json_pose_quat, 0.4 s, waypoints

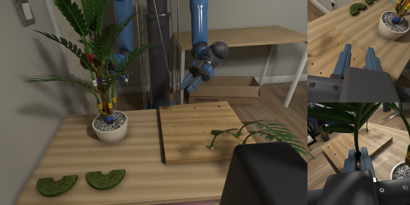R 513 -232 920, 61 77 -17, 77 -63 -8, 10. L 624 17 897, 47 -74 -48, -85 -53 -1, 30. Base. Camera 1266 -165 1264, -84 6 -55, 11 99 -6
{"right": {"position": [0.513, -0.232, 0.920], "rotation": [0.303, -0.703, -0.304, -0.567], "gripper": 0.010}, "left": {"position": [0.624, 0.017, 0.897], "rotation": [0.245, 0.752, -0.416, 0.449], "gripper": 0.030}, "base": [0.000, 0.000, 0.000]}

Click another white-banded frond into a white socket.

{"right": {"position": [0.561, -0.329, 0.987], "rotation": [0.308, -0.691, -0.272, -0.594], "gripper": 0.000}, "left": {"position": [0.683, 0.039, 0.866], "rotation": [0.153, 0.827, -0.274, 0.466], "gripper": 0.026}}
